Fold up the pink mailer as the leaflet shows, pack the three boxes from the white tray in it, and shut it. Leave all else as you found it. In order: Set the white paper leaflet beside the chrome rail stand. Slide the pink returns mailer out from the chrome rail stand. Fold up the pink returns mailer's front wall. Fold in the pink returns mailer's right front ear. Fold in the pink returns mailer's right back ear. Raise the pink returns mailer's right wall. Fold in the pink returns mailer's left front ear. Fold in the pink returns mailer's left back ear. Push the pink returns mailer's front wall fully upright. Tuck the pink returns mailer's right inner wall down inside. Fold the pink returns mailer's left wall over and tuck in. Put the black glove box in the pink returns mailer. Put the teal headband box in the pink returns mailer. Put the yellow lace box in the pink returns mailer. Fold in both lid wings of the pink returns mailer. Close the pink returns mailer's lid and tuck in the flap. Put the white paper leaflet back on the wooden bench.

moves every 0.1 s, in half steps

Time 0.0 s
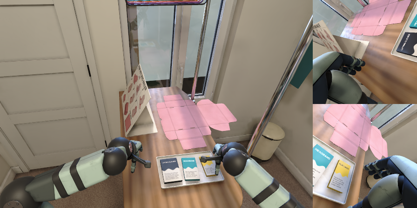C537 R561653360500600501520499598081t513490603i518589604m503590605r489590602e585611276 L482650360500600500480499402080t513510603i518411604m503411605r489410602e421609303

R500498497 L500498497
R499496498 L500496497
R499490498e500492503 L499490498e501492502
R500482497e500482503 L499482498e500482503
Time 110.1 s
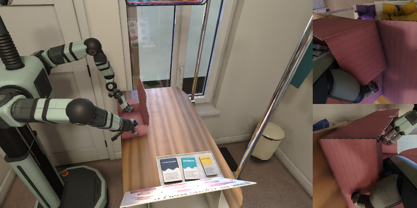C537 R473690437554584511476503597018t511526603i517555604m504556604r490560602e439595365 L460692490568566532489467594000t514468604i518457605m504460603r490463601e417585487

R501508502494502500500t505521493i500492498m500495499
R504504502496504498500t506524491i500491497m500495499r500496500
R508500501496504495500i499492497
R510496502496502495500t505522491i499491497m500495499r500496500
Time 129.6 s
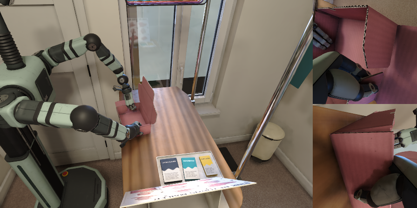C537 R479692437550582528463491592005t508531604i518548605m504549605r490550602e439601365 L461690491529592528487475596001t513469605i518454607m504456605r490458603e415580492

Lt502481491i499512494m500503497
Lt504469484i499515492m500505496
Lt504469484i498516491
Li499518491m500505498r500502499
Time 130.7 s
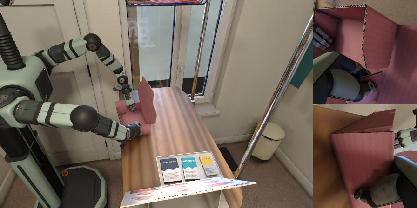C537 R479692437550582528463490592005t508531604i518548605m504549605r490550602e439601364 L462690491529592528487475596000t514466604i518456605m503458603r490461602e415580492

L492514488508504485500
L491516487510504484500r500502499
L491518489509504479500
L491518492511502472500t501472485m501503498r500499500
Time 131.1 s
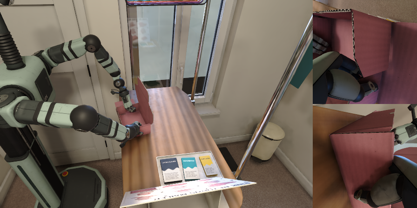C537 R479692437550582528463491593005t508531604i518548605m504549605r490550602e439601365 L461693489542584533486471594000t514467604i518456605m503460603r490463601e415581488

L490520495512502468500i498518491r501500500
L492522497514502467500
L493520498510500475500t503470485r500501499
hold
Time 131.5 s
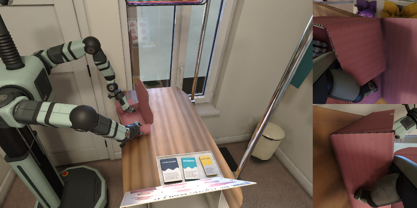C537 R479692437550582528463491593005t508531604i518548605m504549605r490550602e439602365 L461693489559571539480467592000t514467604i517456605m504459603r491463601e416582485

hold
hold
hold
B499495500
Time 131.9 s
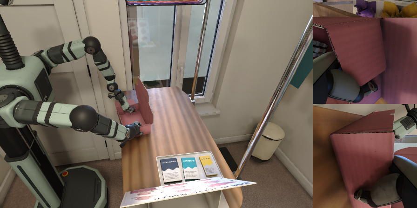C537 R479692437550582528463491593005t508531604i518548605m504549605r490550602e439602365 L461693489559571538480466592000t514467604i517456605m504459603r490464600e416582485

B498483499
B496469499
B494458499
B493453498
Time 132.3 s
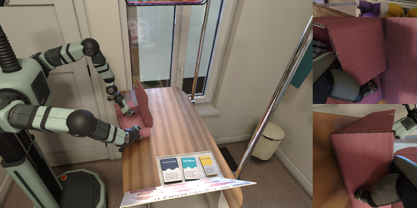C537 R479692430550582528463491593005t508532604i518549605m504549605r490550602e440602353 L461693482559571538481467592000t514467604i517456605m504459603r490464600e417582473

B493455498
B495464498
B497479499
hold
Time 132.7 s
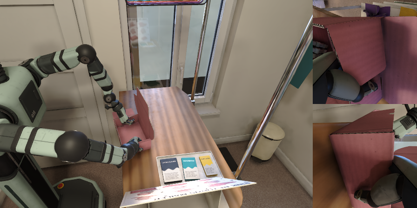C537 R481692407551581528464490593005t508532604i518549605m504550605r490550602e440602337 L463693459559571538481466592000t515466604i517455605m504459603r490464600e418583457

hold
hold
Rt501513495i500498499m500497499
Rm500498500
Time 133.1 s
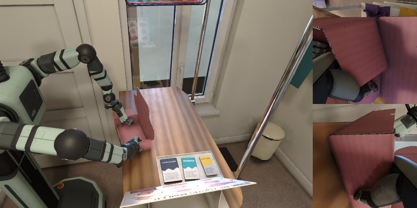C537 R481692408551581528464491593005t507530604i517547604m504548605r490549602e440602337 L462693461560570538481466592000t514467604i517456605m504459603r490463600e418582457

Rt501514495
Rr500498499
L500518503
hold
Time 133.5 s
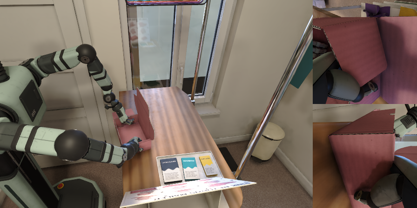C537 R481692408551581528464491593005t507530604i518548604m504548605r490549602e440602337 L462693461560570538481466592000t514467604i517456605m504459603r490463600e418582458

hold
R501500502500500500500t501508498i500499500m500499499r500499500 L501502502500500500500t501483493i500510496m500502499
Rt500501500i500499500m500499500r500499500 Lt500498500i500501500m500501500
R500502503t500499500i500501500m500501500r500501500 L503504503t500501500i500499500m500499500r500499500
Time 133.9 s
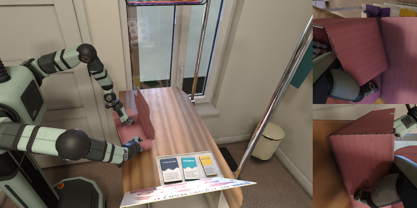C537 R482692408551582528464491593006t507530604i518548605m504549605r490550602e440602337 L462693461559572538482467592000t514468604i517455605m504459603r490463600e418582458

Rt500499500
Rt500499500i500502500m500502500r500502500 Lt500500499m500498500r500498500
Ri500502500 L497502500t500500499i500499499m500498500r500498500
Rt500496499i500504500m500504500r500504500 Lt500503499i499495499m500495500r500495500
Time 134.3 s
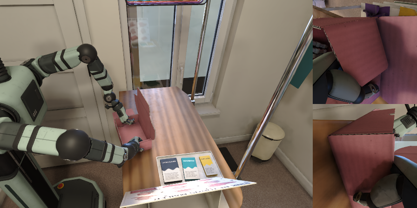C537 R481692408551582528464491593010t507527604i518550604m503550605r490551602e440601337 L462693461559571538481466592002t514470604i517454605m504457603r490462600e418582457

Rt503492500i500508501m500508500r500507500 Lt499508500i500489500m500490502r499489501
Rt505492500 Lt498509500m500490502r499485502
Rt505496501 Lt498509500i501494501m500492502
Rt503499500 Lr500492501
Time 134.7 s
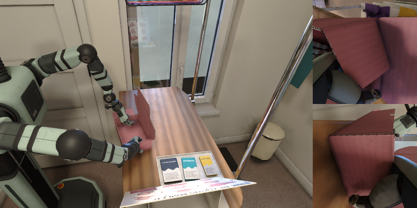C537 R481692408551582528464491593025t511520605i518557605m503558605r490558602e440601337 L462693461559571538481466592022t512480604i517444605m504446605r489447602e418582457

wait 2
Lt500500501m500499500
R497500500 L498498501t500499501
Lt500498501
L498496501t500497500
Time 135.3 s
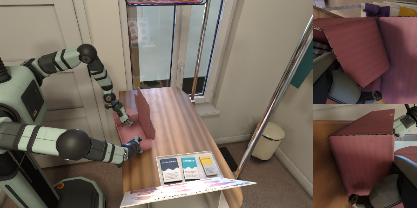C537 R481692408551582528464491593025t512521604i518557605m503558605r490558602e440601337 L462693461560571538481466592023t512480605i517444606m504445605r489444602e418582457

R497500500 Lt500497500
R497498500 L497494500
L497494500t500498500
R492486497t501497500i500503500m500503500r500503500 L495482497t500502500i500497500m500496500r500496500
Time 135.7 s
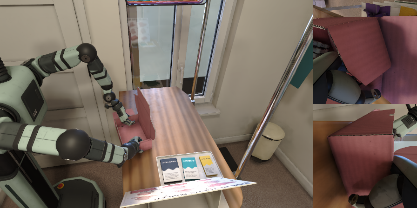C537 R481692408551582528464491593025t512520604i518557605m503558605r490558602e440601336 L462692461560571538481466592021t512478605i517444606m504444605r489444602e418581457

R479462494t501494500i500507500m500506500r500507500 L485458495t500506500i500494500m500493500r500493500
R469440492t500493500i500507500m500507500r500507500 L475436492t500510500i500490500m500490500r500490500
R465428490t500495500i500505500r500505500 L467422492t501511500i500489500m500489500r500489500e466426506
R472434495495500504500t500499500i500501500m500501500r500501500 L465424490493494504500t501500500i500501500m500501500r500501500e459426520
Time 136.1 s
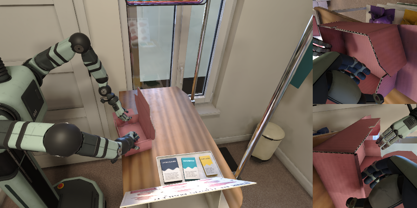C537 R475679406551582528464491593038t512514604i518565605m503565606r490565602e438591332 L457678459559571538480467592041t513487605i517433606m504433605r489433602e413569456

R483456504489502512500t500497500i500503500m500502500r500503500 L468438493479484510500t501500500i500501500m500501500r500501500
R492472512483502520500t500494500i500506500m500505500r500506500 L470454499469476516500t500502500i500499500m500499500r500498500
R497478518480502523500t500493500i500507500m500507500r500507500 L473462505464472520500t500507500i500492500m500492500r500492500
R497480521481502521500 L471466509463472519500t500510500i500489500m500489500r500489500
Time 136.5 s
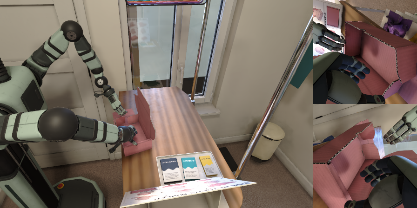C537 R474674408539591516466498594049t512509604i518570605m503570606r490571602e436581336 L450668459544585530466485593046t513490605i517431606m504431605r489431602e405558462

R491484523481502521500t500497500 L466468513465472517500t500511500i500489500m500489500r500489500
R488486523481502521500 L465472514466472519500t500511500i500490500m500490500r500490500
R490490525481502521500 L466480516466472519500
R495500531483502523500t500498500i500502500m500502500r500502500 L464492523474480512500
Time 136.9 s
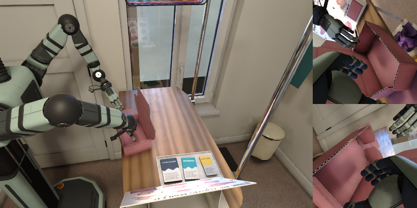C537 R471672413524597503467505594052t512507604i518572605m503572606r490572602e436577346 L443664462528595515448502586069t513502605i517420606m504420605r489419602e398554473

R501520541487502525500t500498500i500503500m500503500r500503500 L459508535490494498500
R508536546490500525500t500498500m500502500 L454520545504504486500
R511552541491500526500r500501500 L449532552510508484500
R508558530493500522500 L439540552508506482500
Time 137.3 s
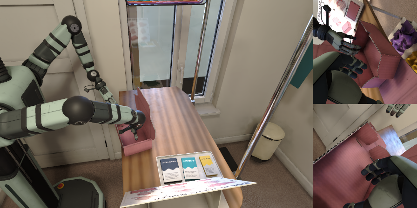C537 R473681422505600495466507594057t512505604i518574605m503574605r490575602e439588359 L433669472536592516451505587070t513502605i517419606m504420605r489419602e395558487

R502562514 L421552547506496482500
R498558501 L415562536503490479500
R497552497 L422572525500488479500
R497542497 L443584517503490479500
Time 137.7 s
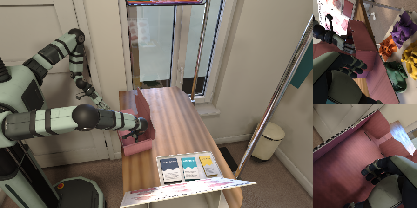C537 R473693423502600494466507594057t512505604i518574605m503574605r490575602e440600364 L417683479548586519446511583070t513502605i517419606m504420605r489419602e387580512

R497530497 L470594508506494479500
R500518497 L491596502506496479500
R500516494 L503596500507496481500e463638516
R500518494m499502500 L507596499507498483500e479626494
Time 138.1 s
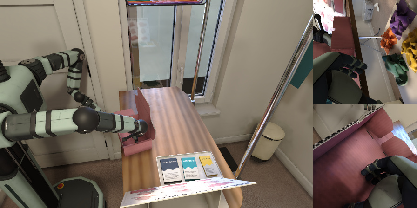C537 R473695424503600495466505594056t512505604i518574605m504573605r490575602e440604365 L415703480559577525445515582070t513502605i517419606m504420605r489419602e377611522

R500520494 L506572500504498489500
Rm499503501 L500534497
Ri499501500
L500500497
Ri498501500m499503501 L502500499500500500500
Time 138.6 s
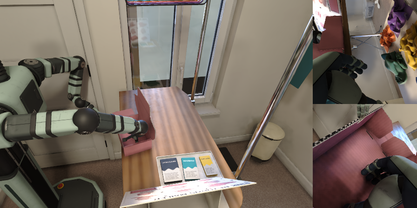C537 R473695424502600496465504594056t512505604i519574605m503573605r490575602e440605365 L416710480562574526446517582070t513502605i517419606m504420605r489419602e376623520

Rm499504501 L521504503
L550512512
L561514516500500497500
Ri498502501 L551508514
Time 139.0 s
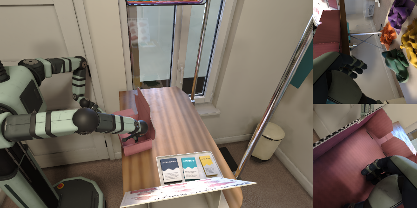C537 R473695424502600496465504594056t512505604i518574605m503573605r490575602e440605365 L424712482563573526446517582070t513502605i517419606m504420605r489419602e380623518

Rm500505502 L527494516
L508476522501500502500
L497458524503502503500
L495442525
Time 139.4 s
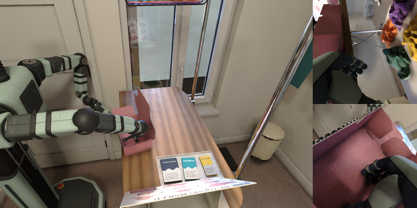C537 R473695424502600497465504594057t512505604i518574606m503574605r490575602e440605364 L427709486563573526446517582070t513502605i517419606m504420605r490419602e380616520

Rm500505501 L502434517500502503500
L509434508500502506500r500499500
L517436501499504508500
Ri497502499 L520436499501504510500e496414495
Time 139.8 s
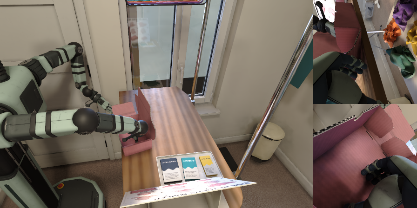C537 R473695424502600496465504594056t512505604i518574606m503573605r490575602e440605364 L428696489561575526447514584070t513502605i517419606m504420605r490419602e376600522

Rm500506501 L526436493499506508500
L531438489499510508500m499498500
L532442483499512508500
L537446476501510510500
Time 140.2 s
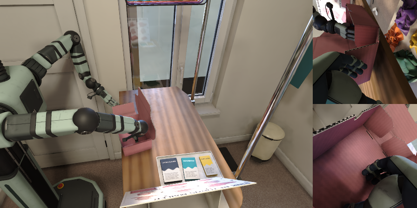C537 R473695424502600496465504594057t512505604i516575605m504573605r490575602e440605365 L434681488557579522452511587070t513502605i517419606m503420606r490418602e378583518

Ri499501500m499507502 L539452469499510511500m499498500
L541454465498512510500m500497499
L540458460498512510500m500497499
Ri500500501m499507502 L542464456499512508500i500498499m501500500
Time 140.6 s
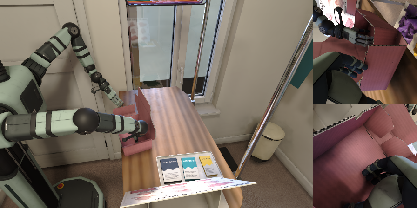C537 R473695424503600496465504594057t512505604i516575605m504573605r490575602e440604364 L442672481552584516458509590070t513502605i517422606m503418605r490418602e384570510

L540470458499510508500i500497499
Rm499508502 L536478459500510506500
Ri501499500 L534486460500510503500m500501500
Rm498507502 L533492458498510501500t500501500
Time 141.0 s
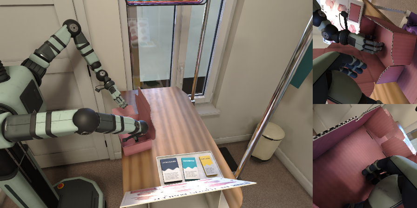C537 R473695424502600497466504594057t512505604i517575606m504574605r490575602e440604364 L449667473550586513464507593071t513502605i517419605m504419605r490418602e390566502

L533498456497508500500t500498500i500503500m500503500r500503500
L535506449494506500500t500497500m500501500r500506500
Ri501499500 L530512453t500492501i500505501m500502500
Rm497508502 L524516463499502498500t500500499i500502500m500503500r500501500
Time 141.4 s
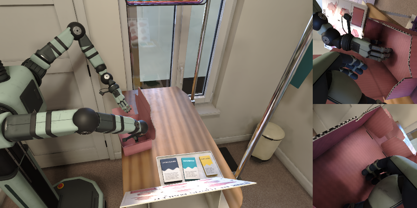C537 R473695424503600497466504594057t512505604i517575605m504573605r490575602e440604364 L457667463550586508469510595067t513500605i517421605m504420605r490422602e397568496

L517518474499500498500t500498499i500503500m500504500r500501500
Ri501499500m497509502 L511520480t500499499
L510518484t500496500i500504500m500505500r500504500
Ri501499500 L508518488i500501500m500501500r500504500
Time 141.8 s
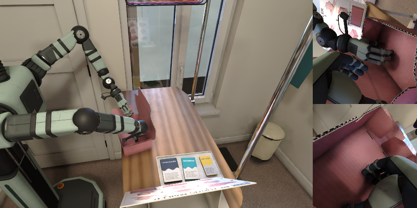C537 R473695424503600497466504594057t512505604i518574605m504573605r490575602e440604364 L460671457551586507469511595059t513497604i517425605m504425605r490424602e401572494

L508520491t500492500i500504500m500502500
L506522492t500499500i500501500r500501500
L505530493503500500500t500497500i500502500m500502500
Rm497510501 L503540497504498502500t499500500i501500500m499500500
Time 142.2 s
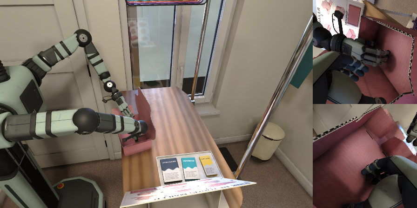C537 R473695424503600497465504594057t512505604i518574605m504574605r490575602e440604364 L461677455551586508469510595053t513493605i517428605m504427605r490427602e404576493

Ri500499500 L503542500507496502500t500499500i500502500m500503500r500502500
L501536502507496502500t500496500m500501500
Rm497510502 L500528503505496503500t500491500i500504500m500503500r500502500
Ri500499501 L501526507505496503500t501500500i500500499m500501500
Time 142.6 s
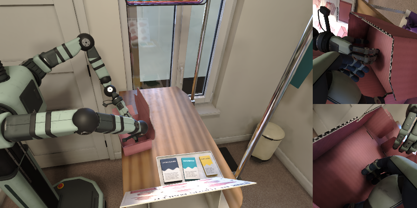C537 R473695424503600497466504594057t512505604i518575605m503574605r490575602e440604364 L461683455549586513466505594047t512489604i517430605m503429605r490429602e408580490

L502524506504496502500t501497500i500503500m500502500r500505500
L501516504504498502500t501493499i500505500m500504500r500507500
Ri499499500 L498514504504498502500t500490499i500506500m500504499
L498512504504498502500t500490498i500506499m500505499
